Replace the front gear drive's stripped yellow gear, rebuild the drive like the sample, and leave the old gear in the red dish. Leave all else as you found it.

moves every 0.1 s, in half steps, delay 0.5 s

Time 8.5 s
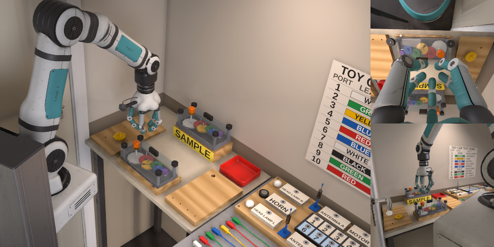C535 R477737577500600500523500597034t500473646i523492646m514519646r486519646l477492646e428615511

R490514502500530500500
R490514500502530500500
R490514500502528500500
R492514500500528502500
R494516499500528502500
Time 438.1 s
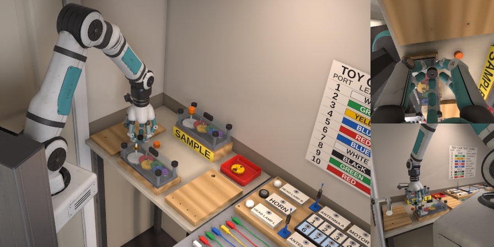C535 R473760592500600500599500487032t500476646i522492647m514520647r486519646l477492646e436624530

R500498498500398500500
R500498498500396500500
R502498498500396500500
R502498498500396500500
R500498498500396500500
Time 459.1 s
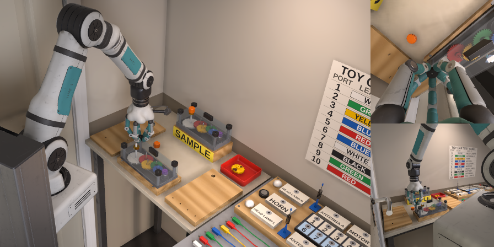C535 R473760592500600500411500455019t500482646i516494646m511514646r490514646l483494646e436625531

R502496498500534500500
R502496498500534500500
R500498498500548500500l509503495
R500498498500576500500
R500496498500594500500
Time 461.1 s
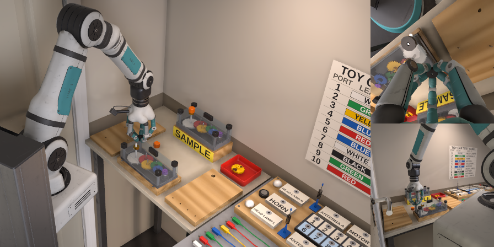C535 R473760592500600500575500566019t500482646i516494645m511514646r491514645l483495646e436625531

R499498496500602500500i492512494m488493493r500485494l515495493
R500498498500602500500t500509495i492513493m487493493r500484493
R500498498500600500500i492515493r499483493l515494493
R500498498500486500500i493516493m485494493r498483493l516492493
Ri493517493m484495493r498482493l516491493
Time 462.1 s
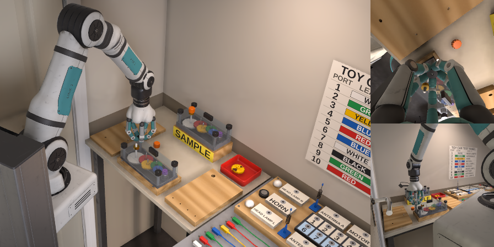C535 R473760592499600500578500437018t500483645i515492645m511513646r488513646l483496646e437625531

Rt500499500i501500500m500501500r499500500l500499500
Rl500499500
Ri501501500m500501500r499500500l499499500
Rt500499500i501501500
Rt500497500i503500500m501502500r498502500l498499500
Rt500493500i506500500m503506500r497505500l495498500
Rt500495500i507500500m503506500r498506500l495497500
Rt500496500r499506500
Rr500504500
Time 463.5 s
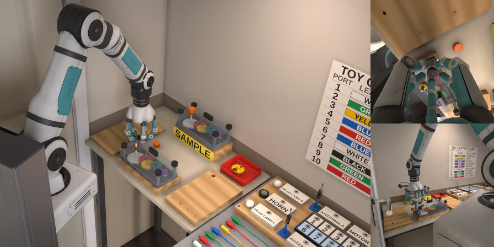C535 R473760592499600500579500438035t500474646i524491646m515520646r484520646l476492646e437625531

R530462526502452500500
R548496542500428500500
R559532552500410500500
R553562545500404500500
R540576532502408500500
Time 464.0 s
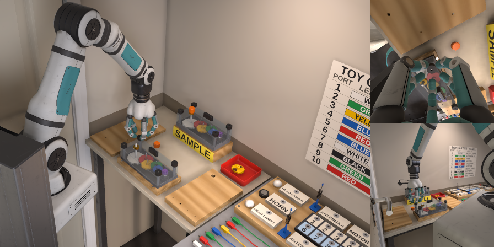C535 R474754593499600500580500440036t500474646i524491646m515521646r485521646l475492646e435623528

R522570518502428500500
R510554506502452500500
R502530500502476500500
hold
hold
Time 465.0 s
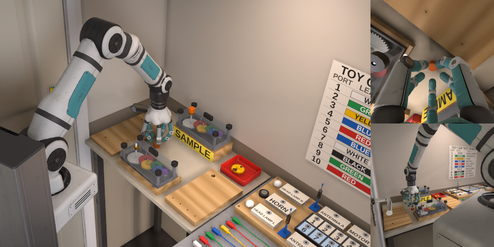C535 R489771606499600500591501542036t500474646i524491646m515521646r485521646l475492646e448639544

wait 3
R500514498
R500528500
R500532500
R500528498
R500516498
hold
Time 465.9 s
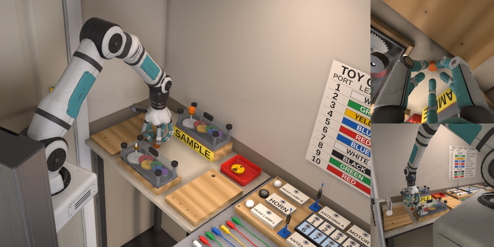C535 R489772607499600500591501542036t500474646i524491646m515521646r485521646l475492646e448640544

hold
hold
Rt500502500i498501500m498497500r501498500l503500500
Rt500505500i495502500m496495500r503495500l506502500
Rt500509500i492503500m494492500r505492500l509503500
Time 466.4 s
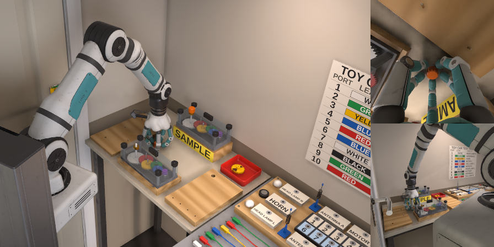C535 R488779607499600500591501542036t500474646i524491646m515521646r485521646l475492646e450643547

Rt500510500i490504500m494492500r506491500l510503500
Rt500504501i494503501m497496500r503496500l505501500
Rt500498500i498501500m500500499r500501500l500500499
Rt500507495i490503493m492489492r507490493l512504493
Rt500516491i480507486m486480485r514481486l522508486
Ri480507486m486480486r514481486l523508486
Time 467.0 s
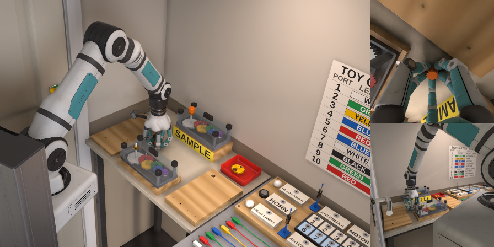C535 R488779607499600500591501542021t500482646i518494646m511515647r489515647l482494647e450643547

Rt500514493i482507489m487482487r513483488l521507487
hold
Rm486482487r512482488
Ri482508488
hold
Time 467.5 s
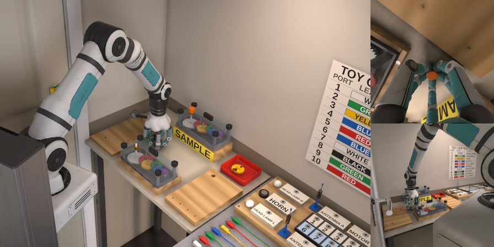C535 R488779607499600500591501542018t500483646i515494646m510513646r490514646l484495646e450643547

hold
hold
R500488498
R499468496
R496444493500496498500i483508489r512482487
R493424485500494498500
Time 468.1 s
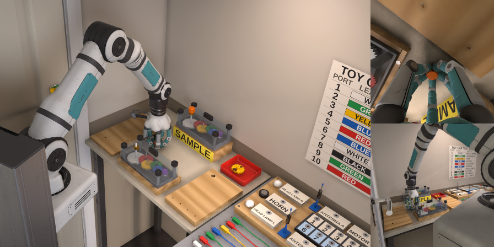C535 R488779607499600500591501542018t500483646i515494646m510513647r490514646l484495646e450643547

R482416473500492500500
R472416457500490502500t500514492i482509488m485481485r513481486l522507486
R462426441500490502500t500516490i479509485m484479482r515479483l525508483
R455444428500490500500t500518489i477510484m482477480r516477481l527509481
R450466423498490500500t500519488i476510483m482475479r517476480l528510480
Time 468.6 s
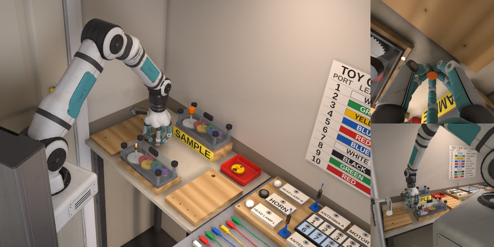C535 R488772606500600500590500543018t500483646i516494646m510513647r490514646l484495646e448639544

R450484423498490500500
R459504435498492500500
R472520457
R487522476500498502500
hold
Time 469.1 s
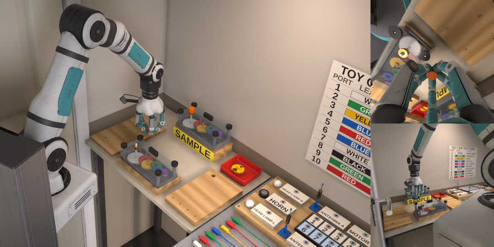C535 R478751591500600501585499552017t500483646i515495645m510514646r490514646l484494646e435621524

hold
R500498498
hold
hold
hold
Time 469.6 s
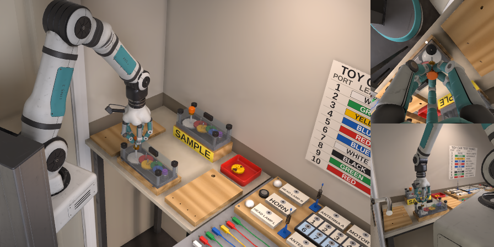C535 R470754579500600500583500556017t500484646i515495645m510513646r490514646l484494646e431618519

hold
R500504498
R498512498
R498514498
R500512498
R502510498
R502508498
R500506498i477510484
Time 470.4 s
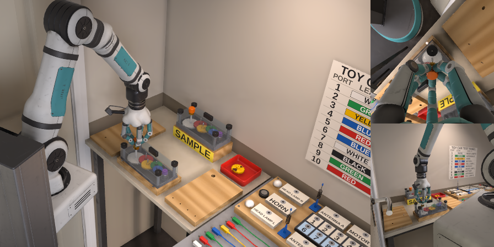C535 R470755579500600500583500556017t500484646i515495645m510513646r490514646l484494646e432618519

R499508496
R499510496
R500512498
R500512498
Rl527511480
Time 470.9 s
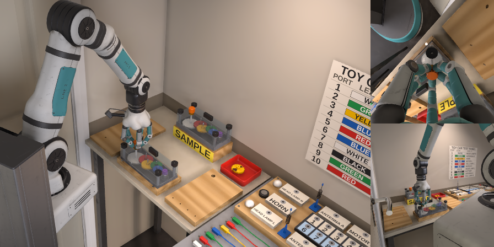C535 R470757579500600500583500556017t500484645i515495645m510513646r490514646l484494646e433619522

hold
hold
R499508496t500510495i488506493m490486491r509487491l515506491
R499504496t500499500i499500500m500499500r500499500l501500500
Ri501500500m500501500r499500500l499500500
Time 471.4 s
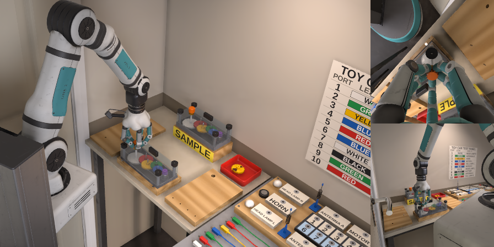C535 R470758579500600501583500556017t500484645i515495645m510514646r490514646l485494646e433619522

R500502498r500501500
Rt500500499m500500499l500500499
R500498498t500499499i501500499m501500499r500500499l500500499
R500490498t500495500i505499500m503504500r497504500l496499500
R502478498t500490500i510497500m506508499r494508499l490497500
R501458496t500491501m505508500r494507500
R499442494t500495501i505498501m503505500r497504500l494498500
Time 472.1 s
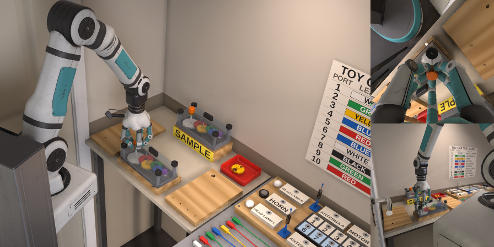C535 R470758579500600500583500556021t500482646i517494646m511515647r489516647l482494646e433619522

R494424493i502500501m501501501l498500501
R492414490
R486414485
R484422483
R486438485
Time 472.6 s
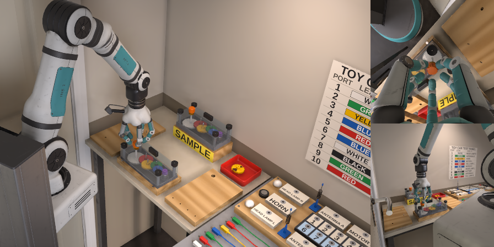C535 R470751579500600501583500556039t500472646i526491646m516522646r484522646l474491646e431618519

R491456488498500500500
R494478493
R500494498
hold
hold
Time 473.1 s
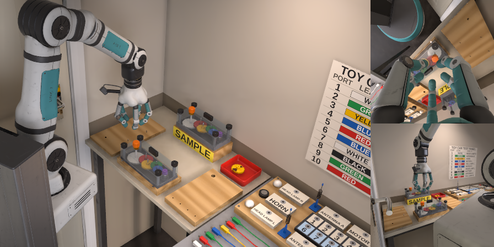C535 R467730576500600501583500556040t500472646i527492647m516522647r484523646l473491647e421612504

hold
R500498498
hold
hold
hold
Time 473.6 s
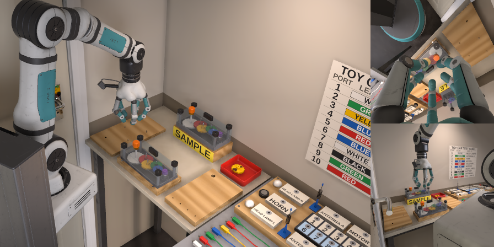C535 R466726575500600500583500556040t500472646i527492647m516522647r484523646l473491647e419612500

hold
hold
hold
hold
hold
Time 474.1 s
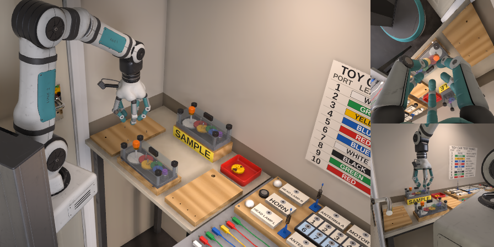C535 R466725575500600500583500556040t500472646i527492647m516522647r484523646l473491647e419612500

hold
hold
hold
hold
hold
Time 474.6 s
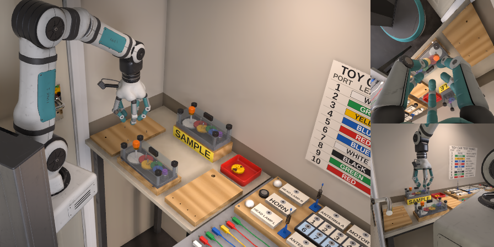C535 R466725575500600500583500556040t500472646i527492647m516522647r484523646l473491647e419612500

done
